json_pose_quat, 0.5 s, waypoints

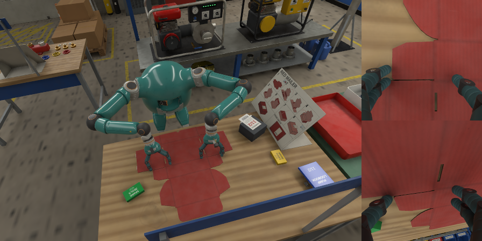R 591 -138 825, 46 17 -87, -7 99 15, 98, tips 0 -58 145, 12 57 147, -12 57 147. L 599 162 824, 31 -6 -95, -2 -100 6, 101, tips 0 59 145, 12 -58 146, -12 -60 146. Base. Camera 1194 -64 1812, -67 8 -73, 20 98 -8
{"right": {"position": [0.591, -0.138, 0.825], "rotation": [0.242, -0.017, 0.967, 0.084], "gripper": 0.098, "thumb": [0.000, -0.058, 0.145], "index": [0.012, 0.057, 0.147], "middle": [-0.012, 0.057, 0.147]}, "left": {"position": [0.599, 0.162, 0.824], "rotation": [0.031, 0.987, -0.006, 0.159], "gripper": 0.101, "thumb": [0.000, 0.059, 0.145], "index": [0.012, -0.058, 0.146], "middle": [-0.012, -0.060, 0.146]}, "base": [0.000, 0.000, 0.000]}

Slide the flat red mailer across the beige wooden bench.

{"right": {"position": [0.591, -0.138, 0.822], "rotation": [0.238, -0.014, 0.967, 0.088], "gripper": 0.102, "thumb": [0.000, -0.061, 0.145], "index": [0.012, 0.058, 0.147], "middle": [-0.012, 0.058, 0.147]}, "left": {"position": [0.599, 0.162, 0.822], "rotation": [0.035, 0.987, -0.004, 0.158], "gripper": 0.099, "thumb": [0.000, 0.060, 0.145], "middle": [-0.012, -0.055, 0.148]}, "base": [-0.052, -0.042, -0.001]}
